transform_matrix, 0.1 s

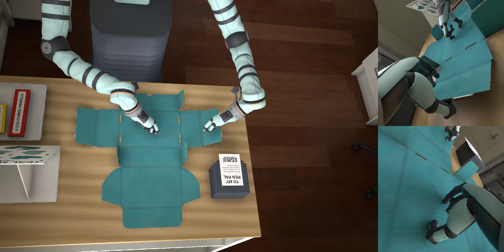R 526 52 1, 1 1 -100, 57 82 1, 27, tips 14 13 91, 13 67 92, 5 37 62. L 538 294 33, 10 -18 -98, -45 87 -20, 26, tips 13 -13 91, 13 -66 91, 5 -37 62. Base. Camera 1066 -64 1221, -40 21 -89, 7 98 19
right matrix: -0.821 0.571 0.012 0.526 0.571 0.821 0.009 0.052 -0.005 0.015 -1.000 0.001; gripper: 0.027; thumb: 0.014 0.013 0.091; index: 0.013 0.067 0.092; middle: 0.005 0.037 0.062
left matrix: -0.886 -0.453 0.100 0.538 -0.464 0.868 -0.178 0.294 -0.006 -0.204 -0.979 0.033; gripper: 0.026; thumb: 0.013 -0.013 0.091; index: 0.013 -0.066 0.091; middle: 0.005 -0.037 0.062
base: 0.000 0.000 0.000

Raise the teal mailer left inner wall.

right matrix: -0.818 0.575 0.005 0.526 0.575 0.818 0.000 0.049 -0.004 0.003 -1.000 -0.009; gripper: 0.033; thumb: 0.015 0.007 0.091; index: 0.012 0.068 0.094
left matrix: -0.842 -0.527 0.114 0.541 -0.539 0.825 -0.170 0.281 -0.004 -0.205 -0.979 0.066; thumb: 0.013 -0.014 0.091; index: 0.013 -0.066 0.092
